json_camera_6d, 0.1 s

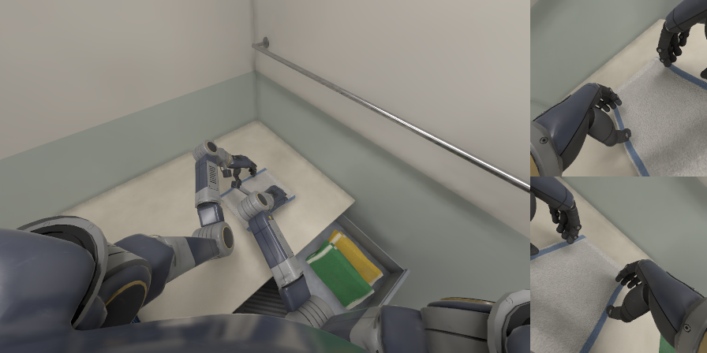R 20 104 723, -5 50 87, 65 -64 41, 52, tips 15 14 124, 21 80 125, 4 80 125, -13 81 121, -28 83 109. L -85 4 796, 8 63 77, -85 45 -27, 51, tips 15 -14 124, 21 -80 125, 4 -80 125, -13 -81 122, -28 -83 109. Base. Head 9 54. Camera 1525, 0 -58 -81
{"right": {"position": [0.020, 0.104, 0.723], "rotation": [-0.760, -0.579, 0.295, 0.648, -0.644, 0.405], "gripper": 0.052, "thumb": [0.015, 0.014, 0.124], "index": [0.021, 0.080, 0.125], "middle": [0.004, 0.080, 0.125], "ring": [-0.013, 0.081, 0.121], "little": [-0.028, 0.083, 0.109]}, "left": {"position": [-0.085, 0.004, 0.796], "rotation": [0.519, 0.635, -0.572, -0.851, 0.448, -0.274], "gripper": 0.051, "thumb": [0.015, -0.014, 0.124], "index": [0.021, -0.080, 0.125], "middle": [0.004, -0.080, 0.125], "ring": [-0.013, -0.081, 0.122], "little": [-0.028, -0.083, 0.109]}, "base": [0.000, 0.000, 0.000], "head": [0.149, 0.949]}

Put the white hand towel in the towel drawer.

{"right": {"position": [0.020, 0.110, 0.734], "rotation": [-0.760, -0.579, 0.295, 0.648, -0.644, 0.406], "gripper": 0.052, "thumb": [0.015, 0.014, 0.124], "index": [0.021, 0.080, 0.125], "middle": [0.004, 0.081, 0.125], "ring": [-0.013, 0.080, 0.121], "little": [-0.028, 0.082, 0.109]}, "left": {"position": [-0.084, 0.009, 0.807], "rotation": [0.519, 0.635, -0.573, -0.851, 0.447, -0.275], "gripper": 0.052, "thumb": [0.015, -0.014, 0.124], "index": [0.021, -0.079, 0.125], "middle": [0.004, -0.081, 0.125], "ring": [-0.013, -0.080, 0.122], "little": [-0.028, -0.082, 0.109]}, "base": [0.000, 0.000, 0.000], "head": [0.149, 0.949]}
